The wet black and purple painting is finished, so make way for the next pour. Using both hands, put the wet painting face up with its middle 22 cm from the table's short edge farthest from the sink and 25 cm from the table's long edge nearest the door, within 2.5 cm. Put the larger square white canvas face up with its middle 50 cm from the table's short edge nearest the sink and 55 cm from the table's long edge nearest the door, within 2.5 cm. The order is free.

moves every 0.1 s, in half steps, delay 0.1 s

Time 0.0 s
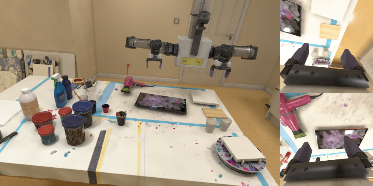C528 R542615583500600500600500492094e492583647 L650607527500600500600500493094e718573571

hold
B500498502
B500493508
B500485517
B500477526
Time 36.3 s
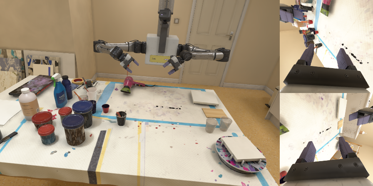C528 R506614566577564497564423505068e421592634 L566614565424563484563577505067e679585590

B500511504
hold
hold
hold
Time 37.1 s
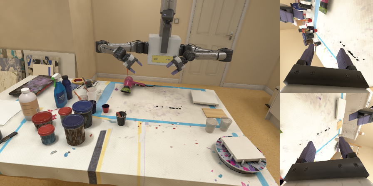C528 R511614565577564498564423506068e427592632 L571614565424563484563577505067e685585591

hold
Re498508501
Re499524498
Re501532494
Re501532494
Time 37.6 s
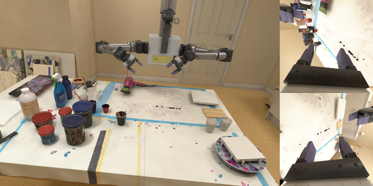C528 R511614565577564498564423506068e427594632 L571614565424563484563577505067e685585591

Re503532495 Le500504500
Re505534494
Re505532494
hold
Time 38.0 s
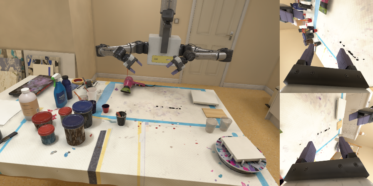C528 R511614565577564498564423506068e428602630 L571614565424563484563577505067e685585591

hold
hold
hold
R517500502500502500497 L518500501
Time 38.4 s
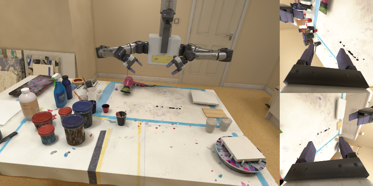C528 R511614565577564498564423506068e428603630 L571614565424563484563577505067e685585591

R538502506 L542502502500502500497
R559502510500504500500 L566502504500504500500
R571502510 L581502506500506500500
R579502510500506500500 L588504505500506500497
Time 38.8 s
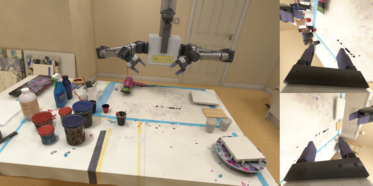C528 R519614566577564496564423505065e430603627 L581614565424563485563577504064e692587596

R580504511499506498496 L588504505500504500497
R581504513499506498500e526494459 L589506507500504500500e553516568
R581506513500506500500e531490455 L589506507500504500500e550512570
R580506511500506500500e537492453 L592508504500506500500
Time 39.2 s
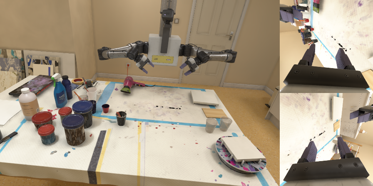C528 R537615568577564493564423502061e435603619 L600615566423563487563577502061e705592610

R581510513500506500496e543496451 L592510504500506500497
R584512513499506498500e543498451 L593514506500506500500
R584514513499506498500e553494448 L595516505
R584516513500506500500e558494447 L595516505502504499500
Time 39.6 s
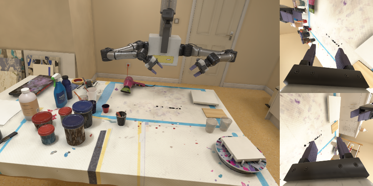C528 R554618570577563489564423500057e443602609 L620618567423563490563578499058e714595625

R585516512500506500497e559494449 L596516503500506500496
R585524512500506500500e565504450 L595524505500506500500
R584522513499506498500e571506452 L595524507500506500500
R584530513500506500500e571512455 L595532507
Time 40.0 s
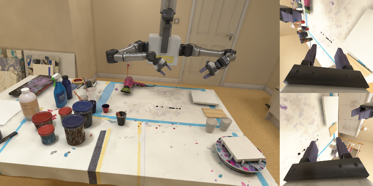C528 R573622573576563486564423497054e456601597 L640621567422563493563578497054e719597638

R585532512500506500496 L595534505499504498497
R585540512500506500500 L595540505499506498500
R583546512499506498500 L595546505502506499500
R578552512500506500500 L588552505502504499500
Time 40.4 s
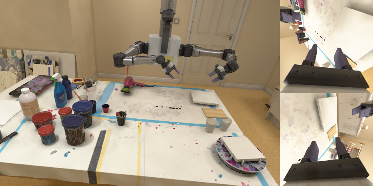C528 R591629575576563483563423494050e472605588 L660629568422563496563578494051e721598647

R573556512500504500497 L582558504500504500497
R567562511500504500500 L576564504500504500500
R561572510500504500500e563554496 L571572503500504500500
R555578508499504498500e555556503 L561578503499504498500
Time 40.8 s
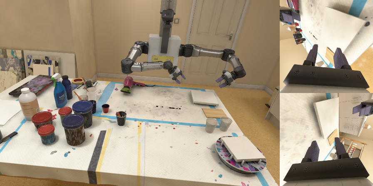C528 R606642577575563480563423492047e488616583 L678642569422563499562578492048e721599650

R546582507499504498500 L552584502
R536586507500504500500 L541586504
R528584506 L532584503500502500500
R520570502e519544515 L521572501
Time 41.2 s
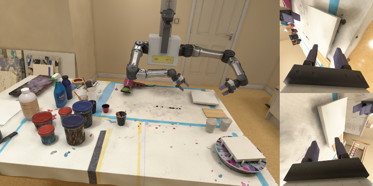C528 R616660579575563478563423490047e499629585 L688659569422563500563577491048e721602647

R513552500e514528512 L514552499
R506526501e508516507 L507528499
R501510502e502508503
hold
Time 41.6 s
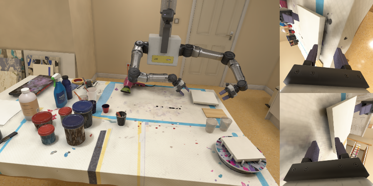C528 R618669579575563478563423490047e502637588 L691669569422563501562578490048e720605643

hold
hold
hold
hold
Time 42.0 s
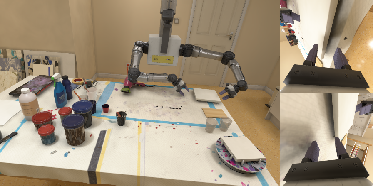C528 R618669579575563478563423490047e502637588 L691669569422563500562577490048e720605643

R520504500 L479502506
R540506499498502501500 L459506512
R550506502 L451508515502500499500
R548506500e547500499 L454506513
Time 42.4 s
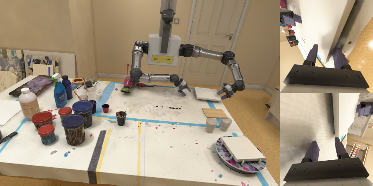C528 R623670579574563477563423490047e506638588 L685670571422563500563577490048e720604644

R543504497 L456502509500500500497
R536500494 L461500505
R532500495 L465500504
R529500498 L470500503500500500497
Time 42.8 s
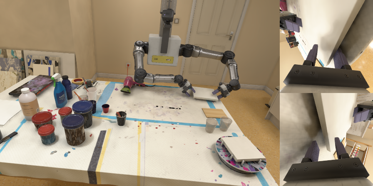C528 R632670578574563477563423490047e515638588 L677670573423563500563577491047e720604645

R518500496 L481500502
hold
R500500500
R500500500500500500497 L500500500500500500497
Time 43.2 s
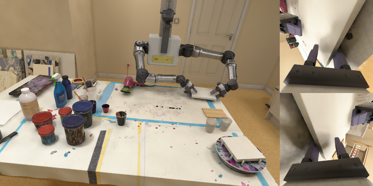C528 R635670577574563477563423490047e519638588 L674670573423563500563577491045e720604645

R500500500500500500496 L500500500500500500496
hold
L500500500500500500497
R500500500500500500497
